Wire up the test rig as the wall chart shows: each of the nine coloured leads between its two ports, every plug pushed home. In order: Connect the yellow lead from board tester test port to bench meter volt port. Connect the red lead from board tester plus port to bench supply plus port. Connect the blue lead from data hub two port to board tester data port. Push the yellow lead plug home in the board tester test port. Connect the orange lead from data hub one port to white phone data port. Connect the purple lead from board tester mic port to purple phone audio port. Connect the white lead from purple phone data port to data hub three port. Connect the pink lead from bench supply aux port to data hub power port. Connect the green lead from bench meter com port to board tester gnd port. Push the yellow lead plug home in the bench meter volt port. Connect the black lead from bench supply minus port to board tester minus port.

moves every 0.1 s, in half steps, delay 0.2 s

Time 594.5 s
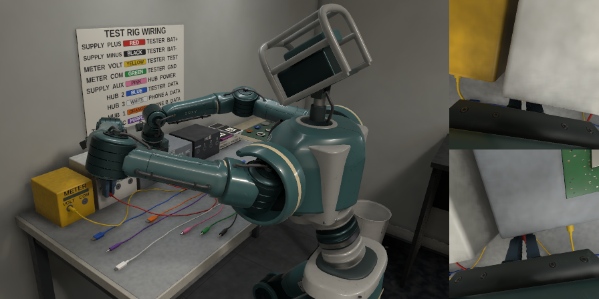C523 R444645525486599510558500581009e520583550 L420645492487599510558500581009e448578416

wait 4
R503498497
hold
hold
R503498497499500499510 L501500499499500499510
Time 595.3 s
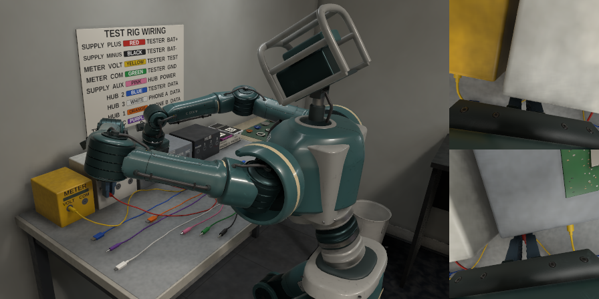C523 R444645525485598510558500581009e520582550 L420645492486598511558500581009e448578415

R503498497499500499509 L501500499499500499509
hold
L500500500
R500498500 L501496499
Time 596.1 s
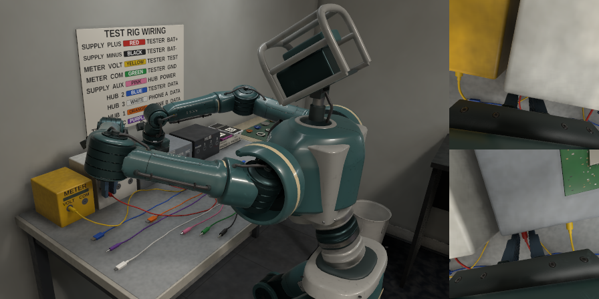C523 R444643524486599510558500581018e521580551 L420642491487599510558500582018e449577414

R567476527500548500500 L483474422500454500500
R574492537500558500500e542464546 L473492409500442500500e518500438
R578500541501564499500 L469502405500438500500
R580500543499564499500 L472502405500438500500
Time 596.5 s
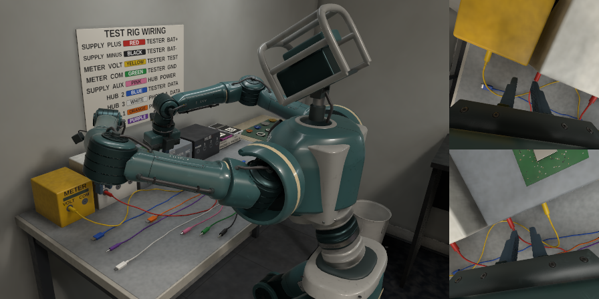C523 R456636528489598513579501562023e528572560 L418636478484599506534500594027e452575402

R578502541499564499500 L471502403499438499500
R578502541499564499500 L471500406499438499500
R580502540500564497500 L471500406499438499500
R580502540500564497500 L472500405500438500500
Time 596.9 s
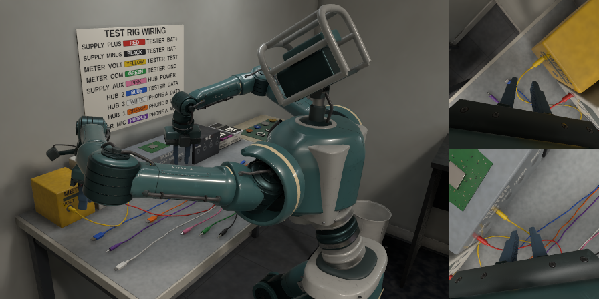C523 R473636537496599517598501518023e539567570 L412636457483599498487500599027e456579390

R578500538500564500500 L471502403500438500500e520512464
R578502538500564500500e560482534 L472502405500438500500
R578504538500564500500 L475504408500438500500
R573510535499560499500 L476510415499444499500
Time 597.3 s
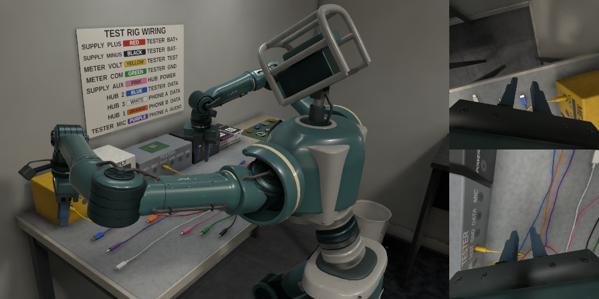C523 R491636546504599516596501471023e551564578 L406636436486599491444499583027e461583382

R548522524500540497500 L483522445497464500500
R521530510501518499500 L492530477499484501500e502518493
R504520501 L497522494
R500506500
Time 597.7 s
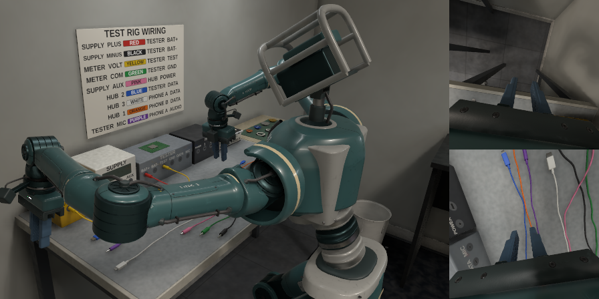C523 R503640552510599514579500439023e559564583 L402639422490599486419500559027e462587378

R500502500
hold
hold
hold
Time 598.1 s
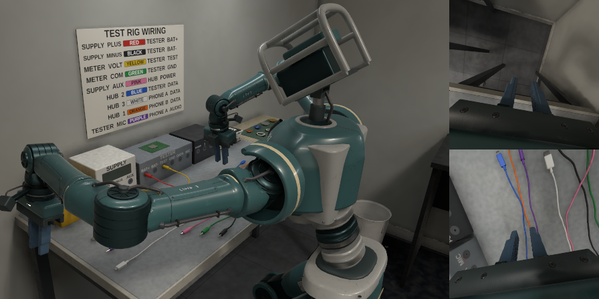C523 R504641552510598514579500438023e559565583 L401641421489598486419499558027e463587378

hold
R499500501
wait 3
B500499500
B500494500
B500488500
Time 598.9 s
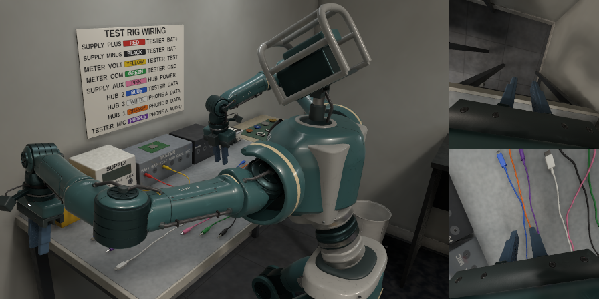C523 R503641552511598514579500438023e559565583 L401641421489598486419499558027e463587378

B501481500
B502476500
B502471500
B502468500
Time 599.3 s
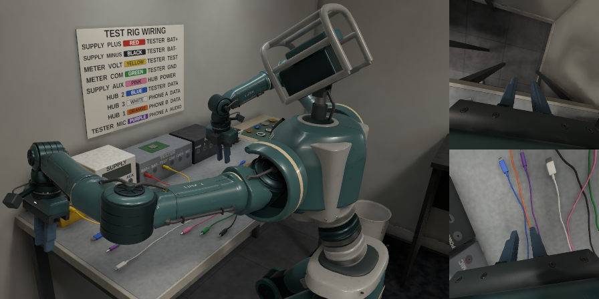C523 R507641557511598514579500438023e563565589 L405641426489599486419499558027e467587384

B502466500
B503466500
B503466500
B502467501
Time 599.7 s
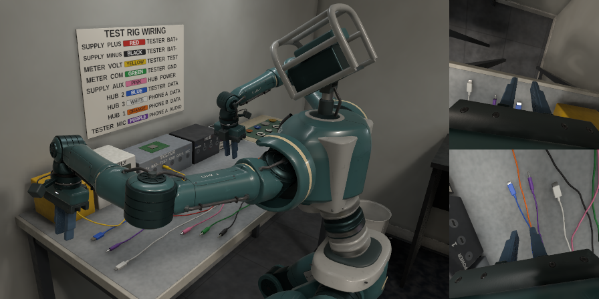C523 R515641571510598514579500438023e571565602 L413641440489598486419499558027e474587397

B502470501
B502474500
B502479500
B501485500
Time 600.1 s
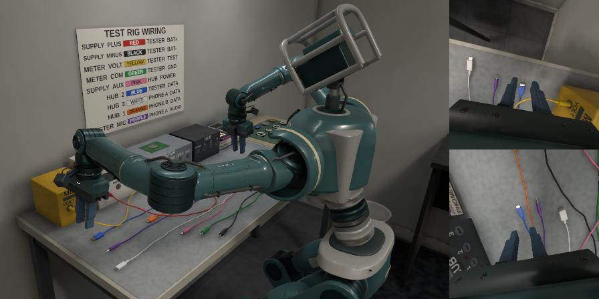C523 R522641582510598514579500439023e578565613 L420641451489598486419499558027e481587408

B500491500
hold
hold
hold
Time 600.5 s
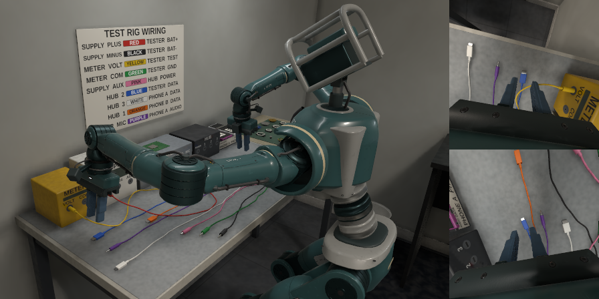C523 R525641586510598514579500439023e580565617 L423641455489598486419499558027e484587412

hold
hold
R493502496500490500495 L503504506500492500473
R486506491500482500500 L504510507499484499500
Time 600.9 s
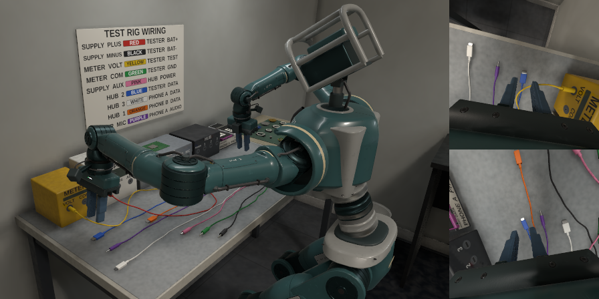C523 R525641586510598514579500439023e580565617 L423641455489598486419499558027e484587412

R485516493500476500500 L497524497499488499500
R489524497500476500500 L490536481
R501532504500484500500 L488540476
R512536513 L486540474
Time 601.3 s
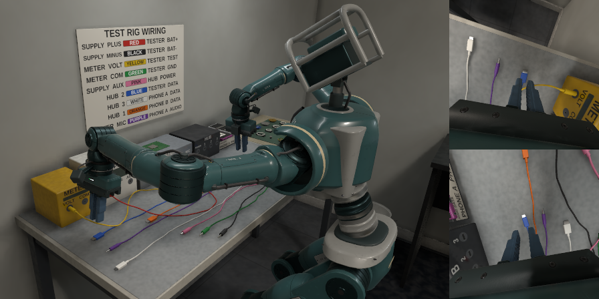C523 R522644584508598515587500450018e577567616 L423645455491598485414500552001e483588412

R517538517 L486540474
R518538516 L488538479501500501527
R513534510 L497526497
R508528503 L505510517500500500500
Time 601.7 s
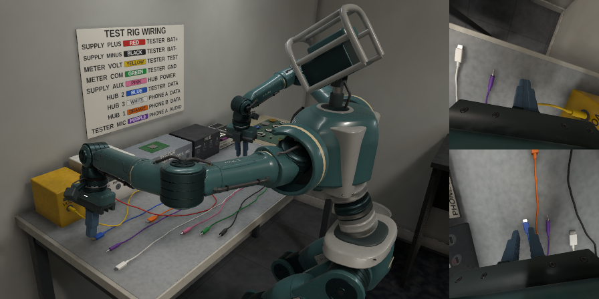C523 R525652587508598516589500454018e579571619 L420653449491598485414500552000e484590412

R500518494 L512502530
R493510487 L516500531
R493506487 L516502526
L512506521
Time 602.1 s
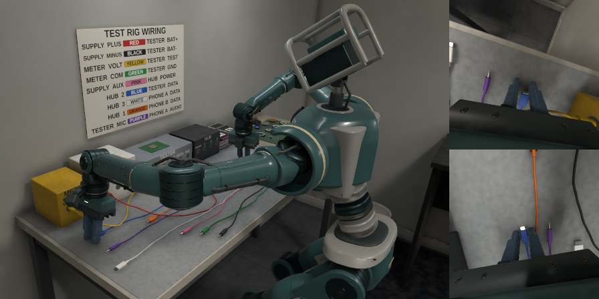C523 R526656587508598516589500454018e578573619 L421656453491598485414500552027e482590413

L507504513
hold
hold
L501504501
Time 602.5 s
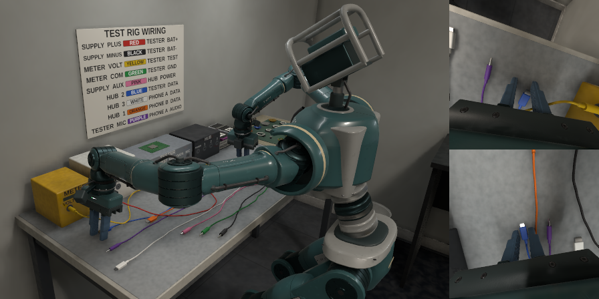C523 R525656586508598516589500454018e577573618 L423656456491598485414500552027e482590414

hold
L500498500
L500484500
L499464501
L499444501
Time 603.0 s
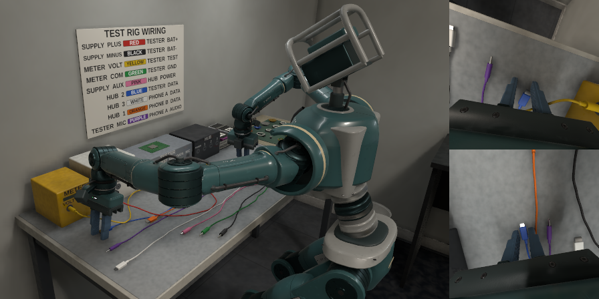C523 R525656586508598516589500454018e577573618 L424655456491598485414500552027e482590413

L500440500
L499450499
L499464499
L500482500
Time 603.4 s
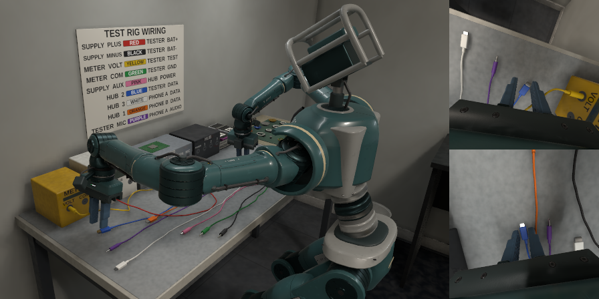C523 R525656586508598516589500454018e577573618 L424644456491598485414500552027e483588413

hold
hold
hold
hold
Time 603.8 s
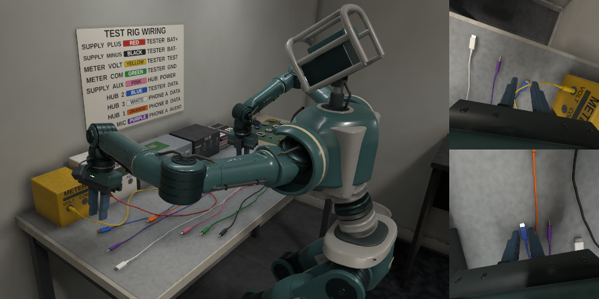C523 R525656586508598516589500454018e577573618 L424641456491598485414500552027e483587413

L497502500
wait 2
L496500510500510500473
L491500522500520500500
L491500534500528500500
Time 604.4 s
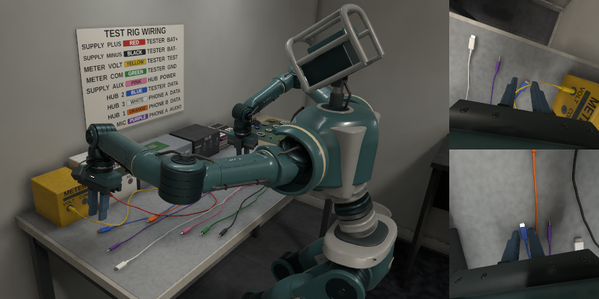C523 R525656586508598516589500454018e577573618 L423641457491598485416500554021e483587413

L491502537500534500500
L487508532500532500500
L484518524500526500500
L483530508500516500500
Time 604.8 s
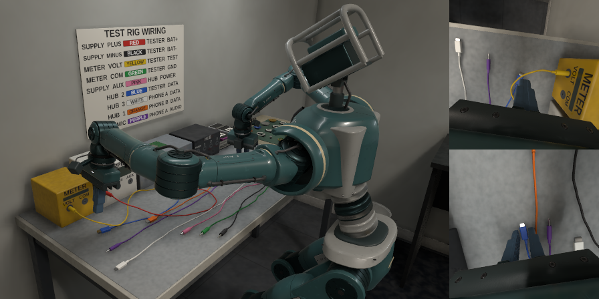C523 R525656586508598516589500454018e577573618 L421641464488598488430500572000e480586417

L485538493
L483542486
L483542483501500501527
L486540483
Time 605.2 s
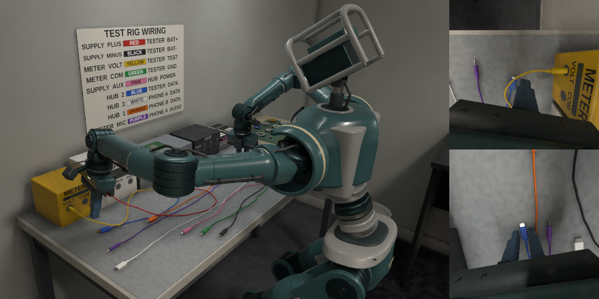C523 R525656586508598516589500454018e577573618 L417649464487599489435500576000e479588419

L490534481
L505520479
L517508478
L524502491
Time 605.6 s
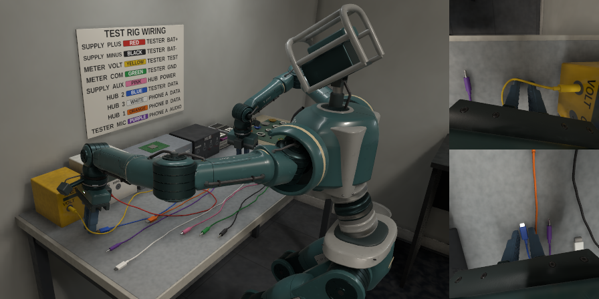C523 R525656586508598516589500454018e577573618 L416656460487598489436500576025e479590417

L527500508
L527500519
L525502520
L522504520
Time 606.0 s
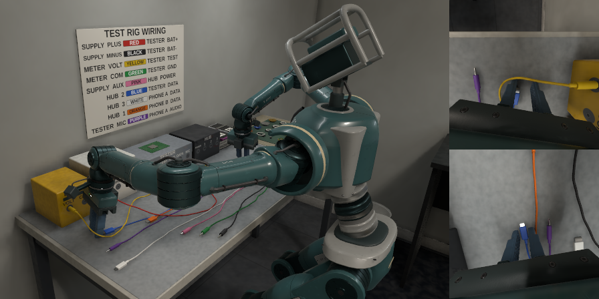C523 R525656586508598516589500454018e577573618 L422656460486598489436499576027e482591414

L518504516
L511504509
hold
hold
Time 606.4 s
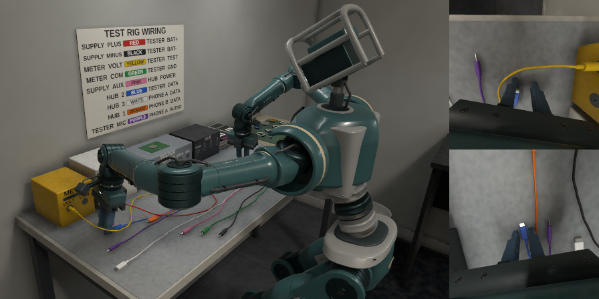C523 R525656586508598516589500454018e577573618 L425656464486598489435499576027e482591414

L500504500
L500502500
L500488500
L499470501
L499450501e501482501
Re497496497 L500440500e503482500
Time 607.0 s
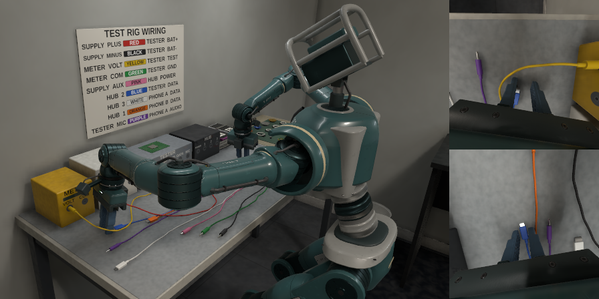C523 R525656586508598516589500454018e577573618 L426654464486598489436500576027e482591413

L500444500
L499460499
L499480499
L500494500
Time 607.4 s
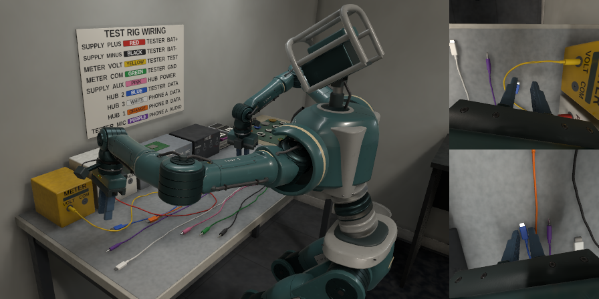C523 R525656586508598516589500454018e577572618 L426642464486598489435499576027e483588413

hold
L499500501
L500500503499500499495
L510502510499498499500
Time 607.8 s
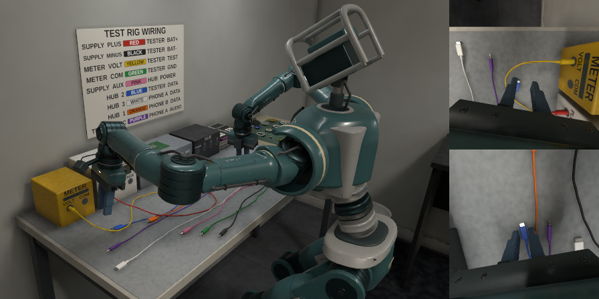C523 R525656586508598516589500454018e577572618 L426641464486598489435499576027e483588413

L521504519500494500500
L535508530500490500500
L539514535500490500500
L524528519500494500500
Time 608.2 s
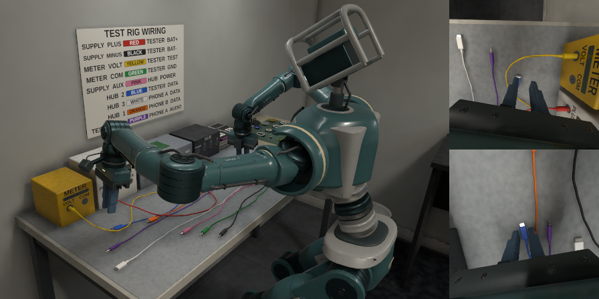C523 R525656586508598516589500454018e577572618 L430641468487598488432500574022e482587414

L501542499
L490548487
L492544486
L500534483
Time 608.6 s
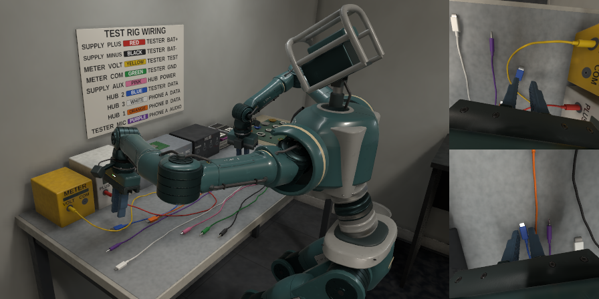C523 R525656586508598516589500454018e577572618 L432650468487598488430500572022e482589414

L507522482
L506518489
L501520496
L500514500
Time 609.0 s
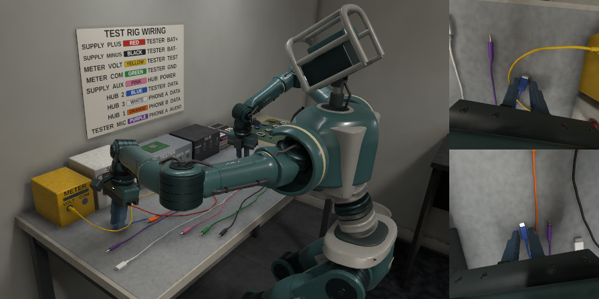C523 R525656586508598516589500454018e577572618 L433655466487598488430500572022e483591412

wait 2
L499502501
L500498503501502499500
L501496504500514500500
L504496507500522500500
